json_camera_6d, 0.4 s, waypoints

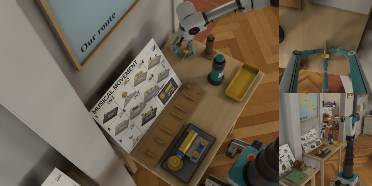R 230 -202 1563, 11 46 88, -55 -71 44, 40, tips 0 -24 199, 20 12 200, -28 16 199. Base. Camera 2134, -12 -45 -88
{"arm": {"position": [0.230, -0.202, 1.563], "rotation": [-0.827, 0.535, -0.172, -0.551, -0.710, 0.438], "gripper": 0.040, "thumb": [0.000, -0.024, 0.199], "index": [0.020, 0.012, 0.200], "middle": [-0.028, 0.016, 0.199]}, "base": [0.000, 0.000, 0.000]}

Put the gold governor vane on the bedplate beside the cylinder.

{"arm": {"position": [0.227, -0.227, 1.520], "rotation": [-0.984, 0.130, -0.122, -0.178, -0.747, 0.641], "gripper": 0.047, "thumb": [0.000, -0.030, 0.199], "index": [0.026, 0.015, 0.199], "middle": [-0.026, 0.014, 0.199]}, "base": [0.000, 0.000, 0.000]}
